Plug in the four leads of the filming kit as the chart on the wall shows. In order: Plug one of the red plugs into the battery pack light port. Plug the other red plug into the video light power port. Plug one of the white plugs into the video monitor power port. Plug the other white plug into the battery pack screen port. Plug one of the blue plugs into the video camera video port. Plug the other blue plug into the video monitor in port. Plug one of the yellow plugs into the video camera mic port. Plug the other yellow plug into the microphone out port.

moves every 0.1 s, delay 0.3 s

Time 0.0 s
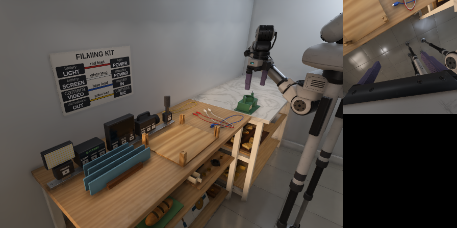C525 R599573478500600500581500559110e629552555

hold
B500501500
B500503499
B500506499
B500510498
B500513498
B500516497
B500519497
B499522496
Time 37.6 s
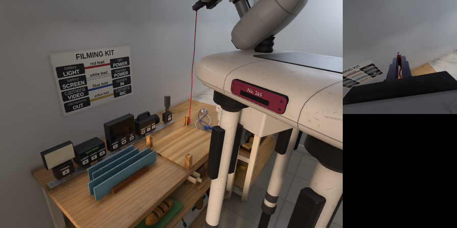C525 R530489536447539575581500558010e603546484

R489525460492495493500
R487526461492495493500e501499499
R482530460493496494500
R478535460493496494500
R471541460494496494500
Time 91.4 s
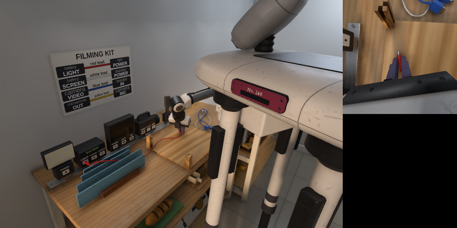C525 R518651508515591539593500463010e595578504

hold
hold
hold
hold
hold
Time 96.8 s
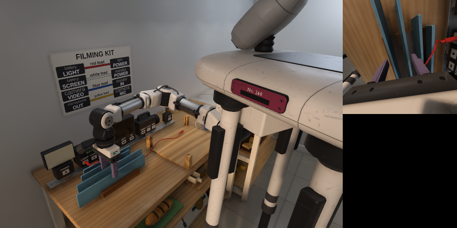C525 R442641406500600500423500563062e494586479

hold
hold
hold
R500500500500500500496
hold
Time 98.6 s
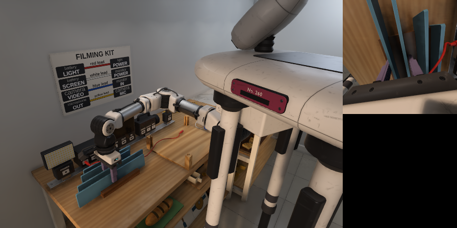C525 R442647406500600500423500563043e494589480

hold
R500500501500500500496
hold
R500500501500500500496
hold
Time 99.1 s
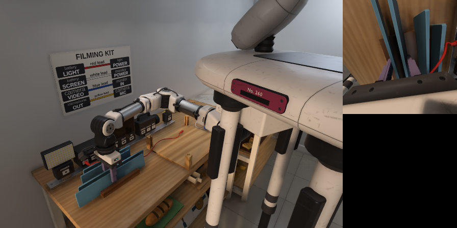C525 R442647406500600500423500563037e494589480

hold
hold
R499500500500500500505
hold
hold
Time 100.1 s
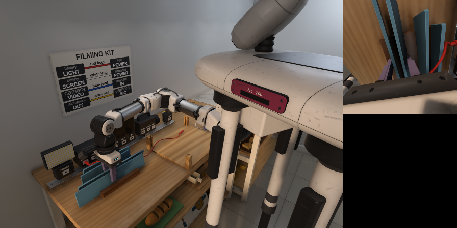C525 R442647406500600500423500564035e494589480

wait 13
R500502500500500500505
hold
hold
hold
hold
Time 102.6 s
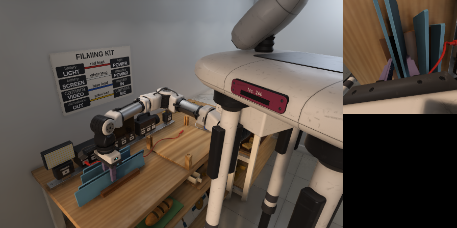C525 R442647406500600500423500564034e494589480

R505503502
R511503504
R515503506
R515503506501500500505
R514503506
R513503505e507498507
R509503504500500499500e506498506
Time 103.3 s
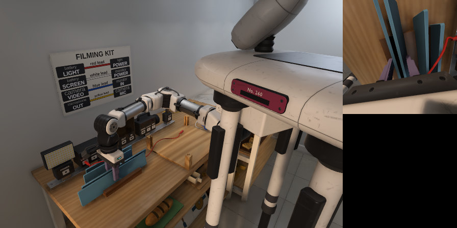C525 R445647407499600500423500564033e496589482

R505503502
hold
hold
hold
hold
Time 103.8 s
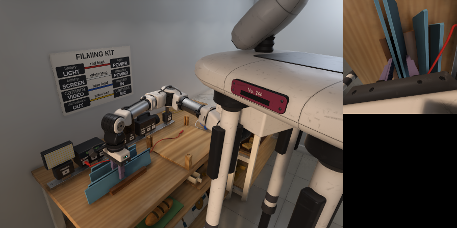C525 R450646409499600500423499564033e499588485

R502504501500500498505
hold
hold
hold
hold
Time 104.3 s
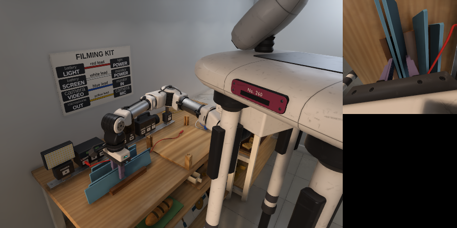C525 R450646409499600500423499564032e499588485

R502505501500500499505
hold
hold
hold
hold
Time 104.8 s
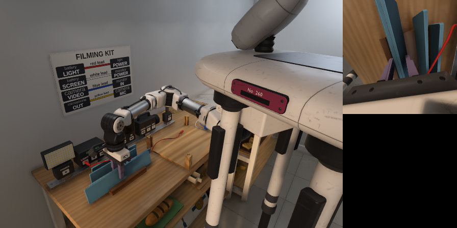C525 R450646409499600500423499563031e499588485

hold
hold
hold
hold
hold
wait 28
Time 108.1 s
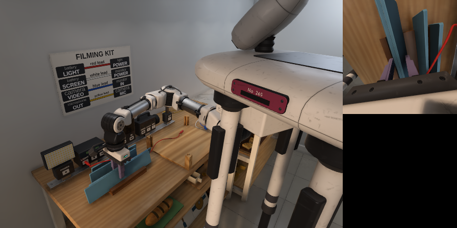C525 R450646409499600500423499563030e499588485

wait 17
R502506500500500499527
hold
hold
hold
R500502500
hold
hold
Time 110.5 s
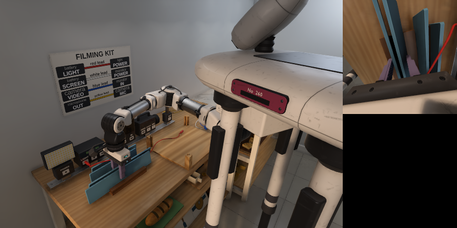C525 R450647409500600500423500563042e499588485

hold
hold
hold
hold
R500490500
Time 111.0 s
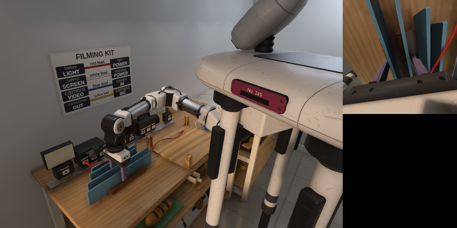C525 R450647409500600500423500563058e499588485

R500480500
R500472500
R500471500
R500474500e501484497
R500480500
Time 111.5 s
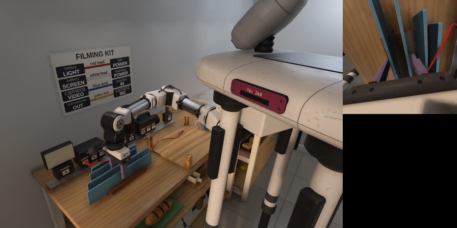C525 R450643409500600500423500563058e499587485

R501489500
hold
hold
hold
R503496505500505500470
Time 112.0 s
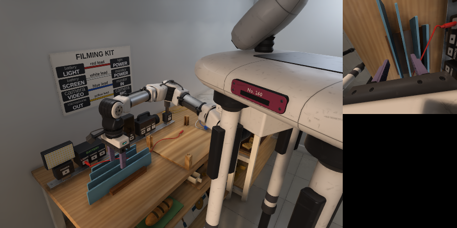C525 R450632409500600500423500563058e500581484

R508493512499511501500
R516495524498522503500
R523501535497532504500e542497533
R528504542497539505500e553498537
R530505545497541505500e558497533
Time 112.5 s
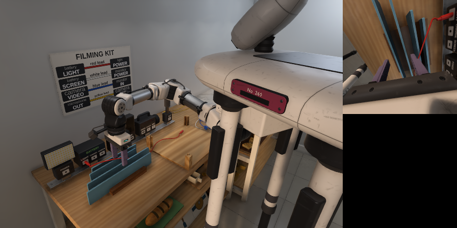C525 R453630412499600499430500571058e502580486

R530505546498541505500
R530504547499541505500
R530504546501542506500
R531504547502542506500e560492512
R531504547502542506500e559491507
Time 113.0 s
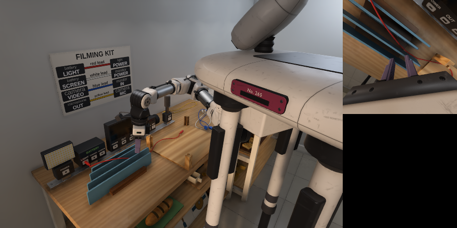C525 R467632435488599499493500600028e529579503

R532504548502542505500e557491502
R532505548504542504500
R532504548505541504500
R533504548505541503500
R534504548505542503500e539490491
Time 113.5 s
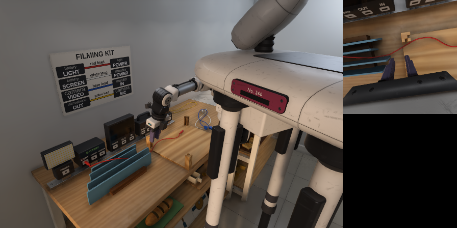C525 R484634459482597514563500577028e560576509

R535504548506542502500e534487489
R535503547507542501500
R535504547506542500500
R535504545506540499500
R531507540505535498500e513494494
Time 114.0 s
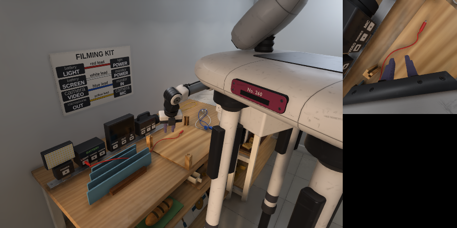C525 R501636484495594533599500513028e583571506

R526511533504528498500e508497496
R517514523503517499500
R509514514502507499500
R503509506
R501504502500500500500
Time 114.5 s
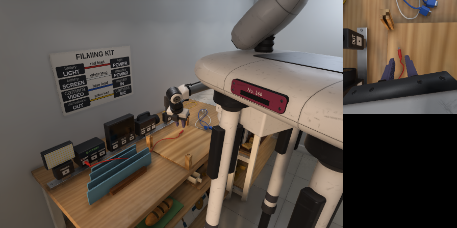C525 R517640505519591537588500453028e592569502

hold
hold
hold
hold
hold
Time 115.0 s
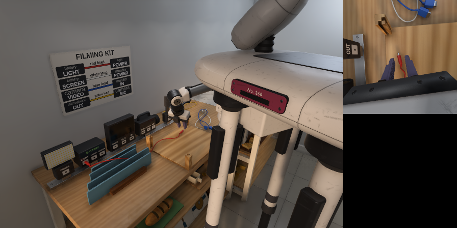C525 R519643507521591537587500451028e593571502

R498508500500498500500
R497516501500497500500
R498519501500497500500
R499515501
R500512500
R500510500
R500507500
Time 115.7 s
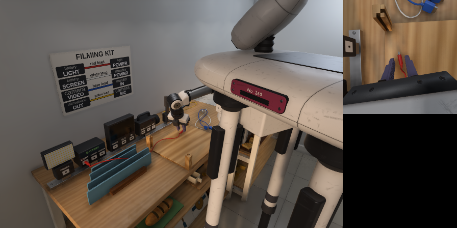C525 R518649508520591538589500454028e592573504

hold
hold
R500504500499500500472
Re501499500
hold
hold
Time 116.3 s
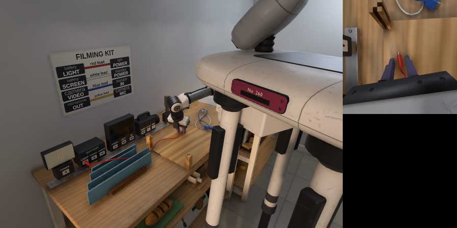C525 R518652508520590538589500454028e591576504

hold
hold
R499504501500500500500
hold
hold
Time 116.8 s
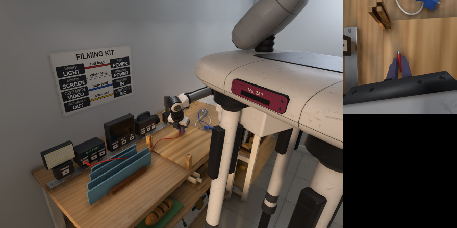C525 R518652507520591538589500454010e591575504

hold
hold
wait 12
R500493500
R499480500
R498465499500498500500e505481492
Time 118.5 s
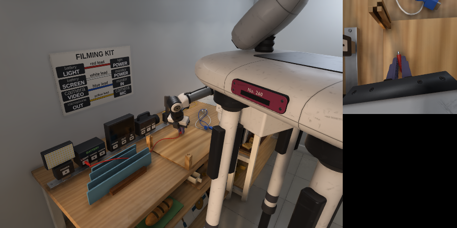C525 R518652507520590538589500454010e591575504

R497455496501495500500e504475489
R493446492502490499500e503472488
R489440488503486499500e501473488
R486436486504483499500e499473487
R485435485504482499500e498474487
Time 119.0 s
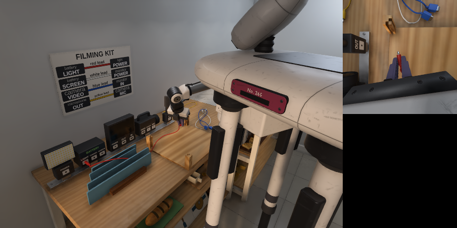C525 R517636506517590539591501458010e593568501

R481437483505481499500
R476439482506481499500
R469443480507479500500
R463446478508477501500
R458449475509476503500e467495506
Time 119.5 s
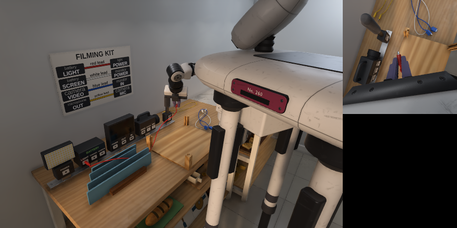C525 R508603499505587550599501489010e593555495

R454451473509475503500e463496507
R452454472510475503500e464491502
R451456470510475504500e464487497
R451461466509476504500e456497502
R452467463507478503500e454497499
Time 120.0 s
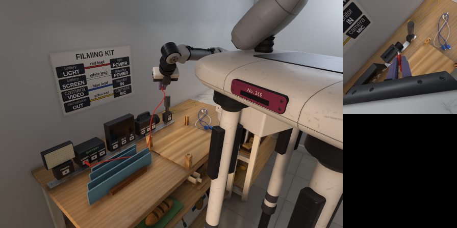C525 R488576486479578559595503530010e579549496

R453476459505480502500e447500498
R455482454504482501500e447498493
R457490450502485500500e440503490
R457497447500487500500e441502484
R457501444499488500500e437506480
